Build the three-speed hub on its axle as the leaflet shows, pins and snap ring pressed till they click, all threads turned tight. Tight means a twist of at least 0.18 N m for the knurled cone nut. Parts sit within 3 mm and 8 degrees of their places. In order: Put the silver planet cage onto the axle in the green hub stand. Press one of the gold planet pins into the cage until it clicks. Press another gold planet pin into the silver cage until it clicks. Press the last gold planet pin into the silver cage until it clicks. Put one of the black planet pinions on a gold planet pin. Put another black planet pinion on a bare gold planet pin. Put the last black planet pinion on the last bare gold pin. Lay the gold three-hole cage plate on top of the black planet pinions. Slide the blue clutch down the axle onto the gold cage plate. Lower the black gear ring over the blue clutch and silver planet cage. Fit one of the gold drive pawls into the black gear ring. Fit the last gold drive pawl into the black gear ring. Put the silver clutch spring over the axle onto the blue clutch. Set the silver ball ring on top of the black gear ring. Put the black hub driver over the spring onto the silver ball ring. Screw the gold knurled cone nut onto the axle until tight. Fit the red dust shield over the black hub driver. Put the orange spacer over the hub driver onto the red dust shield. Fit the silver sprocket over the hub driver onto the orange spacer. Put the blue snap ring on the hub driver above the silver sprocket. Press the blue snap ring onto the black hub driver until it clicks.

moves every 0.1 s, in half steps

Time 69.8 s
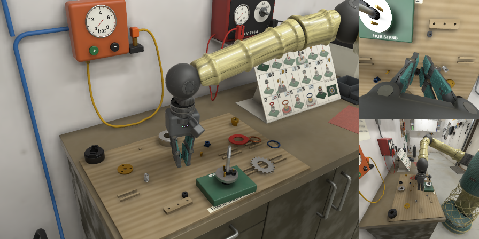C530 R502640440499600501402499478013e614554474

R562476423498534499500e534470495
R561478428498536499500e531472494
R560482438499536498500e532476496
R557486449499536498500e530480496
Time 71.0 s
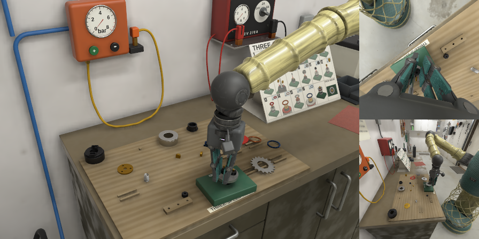C530 R527637421500600500407500537013e630545472

Re499506502
hold
hold
hold
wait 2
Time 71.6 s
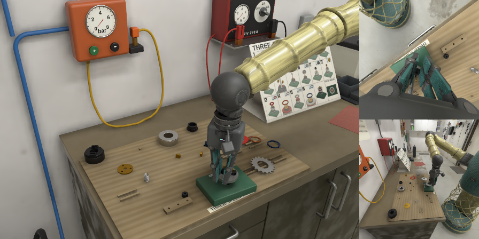C530 R527637421500600500407500537013e629546473

hold
R503500510500502500500
R507502519
R506504515
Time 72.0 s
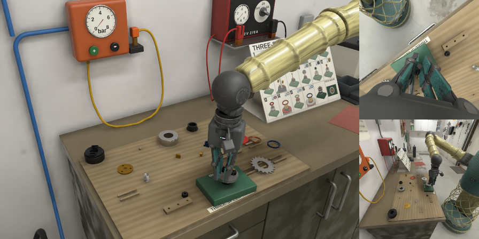C530 R528638423500600500407500538013e631546473

R501506504
R498508499
R499512498
hold
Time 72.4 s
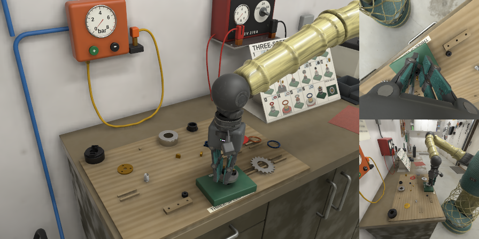C530 R527639423500600500407500538013e631547473

hold
hold
hold
R499506498
R500512500
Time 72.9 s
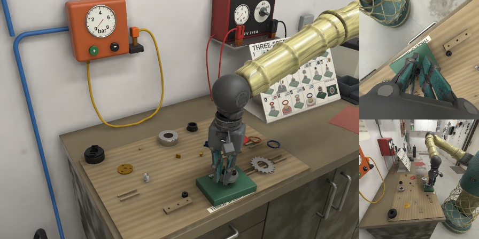C530 R528640423500600500407500538013e631547473

R500514500
R499512498e497510503
hold
R500502500
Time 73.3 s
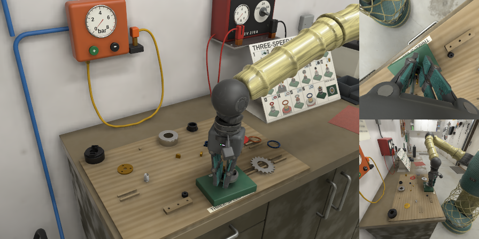C530 R528643423500600500407500538013e630549474

hold
hold
R499500498500500500510
R499500498500500500509
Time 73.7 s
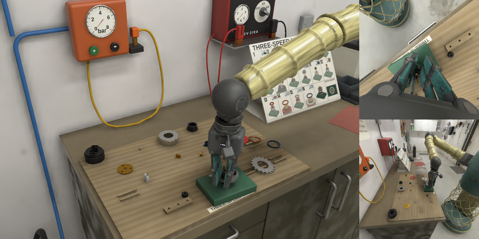C530 R528643423500600500407500538023e630549474

hold
hold
hold
hold
R497480497500506500500
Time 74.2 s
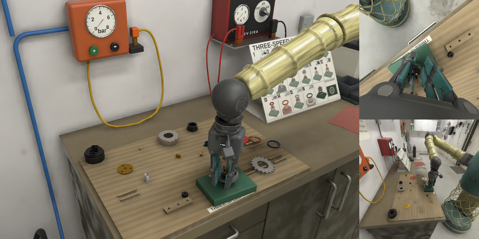C530 R528642423500600500408500538022e630549474

R496462493500512500504
R495460489500520500500
R492472486500526500500e492484492
R488484487499530498500e486486493
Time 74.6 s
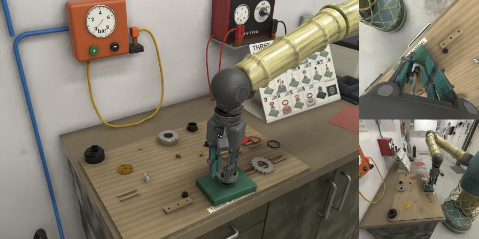C530 R526635421500600500415500553026e630544472

R487490489499532498500e481484491
R487494489500534500500e483484490
R487498489500536500500e481486491
R486502493500536500500e481488491
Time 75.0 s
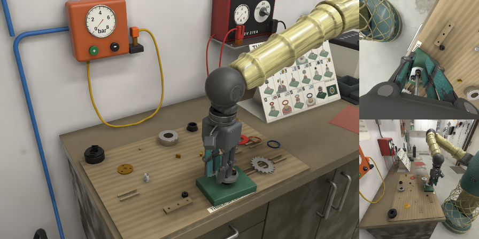C530 R523634419500600500432500573026e626541470

R482504496500536500500e481488491
R482502496500536500500e481488493
R481502497500536500500e481488493
R481504499500536500500e479490491
